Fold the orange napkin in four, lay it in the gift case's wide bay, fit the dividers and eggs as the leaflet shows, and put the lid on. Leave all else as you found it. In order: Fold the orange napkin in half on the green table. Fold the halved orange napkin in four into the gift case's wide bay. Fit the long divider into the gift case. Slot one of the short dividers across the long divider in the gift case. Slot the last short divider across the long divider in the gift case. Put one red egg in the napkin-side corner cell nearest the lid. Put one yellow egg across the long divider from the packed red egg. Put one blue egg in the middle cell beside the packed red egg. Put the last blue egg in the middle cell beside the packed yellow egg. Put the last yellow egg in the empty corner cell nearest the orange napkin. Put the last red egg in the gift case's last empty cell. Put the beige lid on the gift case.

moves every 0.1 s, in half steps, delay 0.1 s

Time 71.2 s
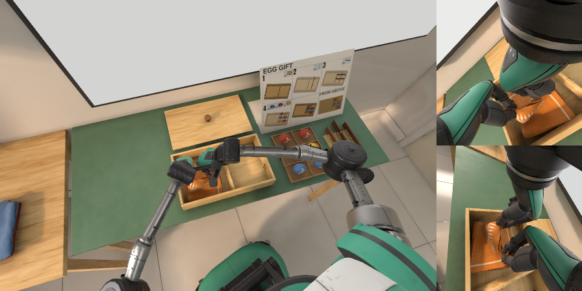C563 R495705327521597489412524541000t517538625i525551626m506548626r490543556l478542551e591653316 L476704322506597476522476406000t515464626i524451625m508451627r490457556l478458551e447661231

R491538525494500484500 L488540528485498497500
R493534522494500487500 L489536524487500498500
R497520512498500492500 L493520514491500499500
L497506505
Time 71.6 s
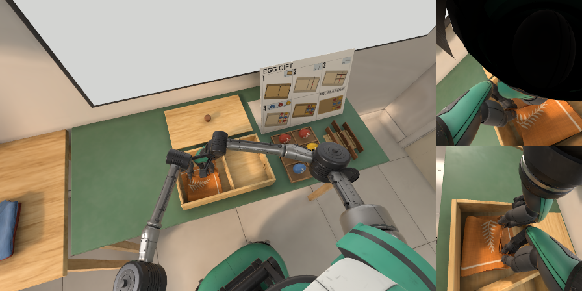C563 R494714332533593483416537539000t517538625i525551626m506548626r490543556l478542551e582655315 L474713328509593464521463410000t515464626i524451625m508451627r490457556l478458551e456659239

R503500499
hold
hold
L498500499
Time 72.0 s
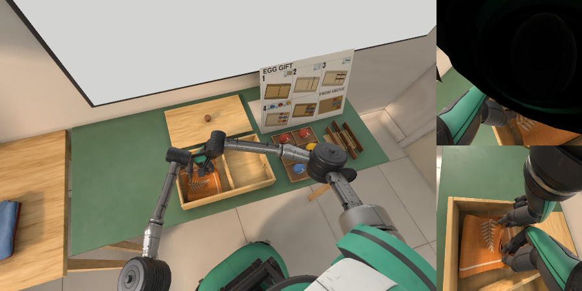C563 R493714333534593484416537539000t517538625i525551626m506548626r490543556l478542551e580655315 L474713328509592463521462410000t515464626i524451625m508451627r490457556l478458551e457659241

hold
hold
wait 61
Rt499510496i498495498m500496497r500500501l500500501 Lt501487495i498504498m498504496r500501501l500501501
Rt498502498i499503499m500505498r500499504l500499503 Lt500496498i500495501m499495498r500502504l501503503
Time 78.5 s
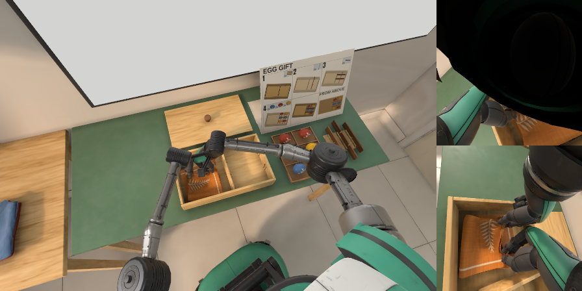C563 R493714333534593484416537539000t517538625i525551626m506548626r490543556l478542551e581655315 L474713328509592463521462410000t515464626i524451625m508451627r490457556l478458551e457659240

Rt498495499i500509499m500513499r500498508l501497506 Lt500504499i499493500m499488499r500501506l501502507
Rt498493500i500513501m499513500r500499505l501498504 Lt500505499i501486501m500487499r500502508l501502507
Rt499492501i500509500m500510501 Lt500507500i500486500m500490500
Ri499504500m500504500r500500502l500500502 Lt500504500i500491500m500496500l500500503
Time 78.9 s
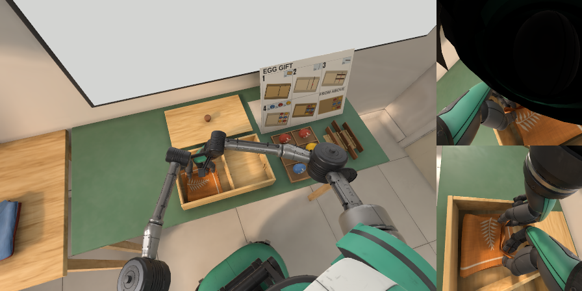C563 R494715333534593484416538539012t515534624i524562626m506560625r490541562l479539556e581655315 L473713328509592463522462410011t515467624i524443626m507440625r490459563l479461558e457659240

Ri499499499 Lt500501500i500498499r500500502
Ri500499500 L500500500502500501500t500501500i500500499
R498498506504500508500t500494500i500506500m500506500r500500502l500500502 L499498504509500504500t500506500i500494500m500494500
R498498513510500518500t500494500i500507500m500507500 L497498508520500506500t500507500
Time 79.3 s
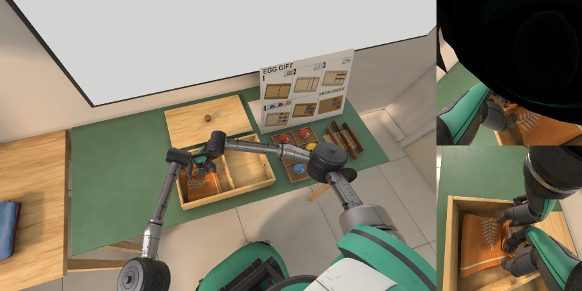C563 R494715333533593484416537540017t515531625i524562625m506563625r490541564l478539558e581655315 L473713329509593464522463410017t515469624i524437625m507437625r490460566l479461560e457659240

R501498517513500528500e548502500 L497498512529500507500
R501498520515500532500r500499501 L496498517535500509500i500498500e469516467
R500500522517500533500t500499500 L497498519538500508500m500499500
R499496523516500534500 L495496518538502508500
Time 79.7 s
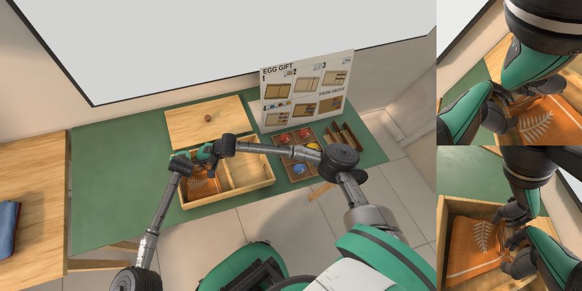C563 R492714338511599496410512542029t515525625i524569625m506570625r490540566l478539559e592656315 L472713333502599489524489404030t515476624i524431625m507431625r490460566l479461560e451663233

R501482517513500530500 L495482511532502507500
R502460511510500521500 L496462507524500504500
R505444503507500514500 L496442502515500503500
R508434498507500512500 L496434495511500502500
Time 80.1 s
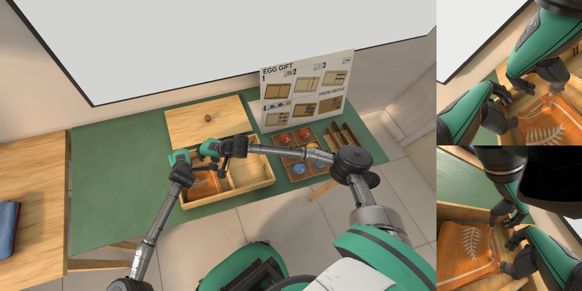C563 R492707341494600503410493542030t515525625i524569625m506570625r490540566l478539559e600656314 L470706336497600508524508403030t515476624i524431625m507431625r490460566l479461560e447664228

R509432497503500509500 L497432493511500502500
R507438497502500508500 L496438495509500501500
R504460498502500504500 L498460496506500502500
L498484499
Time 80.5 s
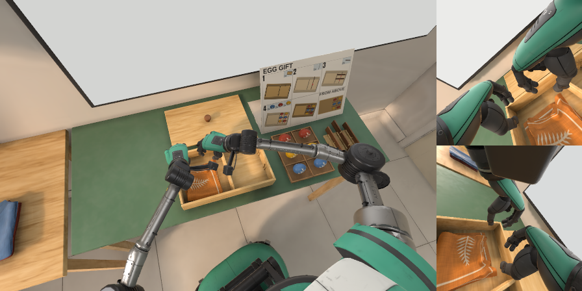C563 R493696341488599506410486542030t515525625i524569625m506570625r490540566l478539559e604653314 L470694335496599514524515404030t515476624i524431625m507431625r490460566l479461560e444662227

R500498500500500500500
hold
hold
hold
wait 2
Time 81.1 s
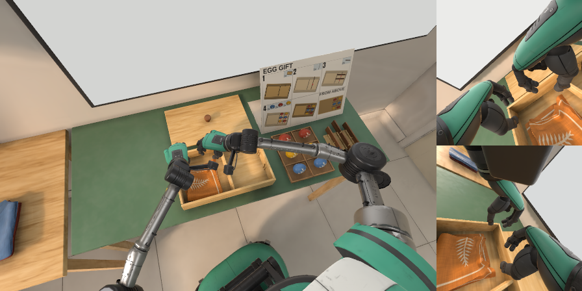C563 R493695341488599506410486542030t515525625i524569625m506570625r490540566l478539559e605652314 L470694335496599514524515404030t515476624i524431625m507431625r490460566l479461560e443662226

hold
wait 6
R533494505500492500500t500504500i500496500m500496500 L478496471498504499500t500504500i500495500m500495500e474492473
R566490510500484500500t500505499i500499500m500498500r500500499 L452492442496508499500t500506500i500494500m500494500
R589486511500478500500t500503500i500499500r500501500 L435490424496512499500
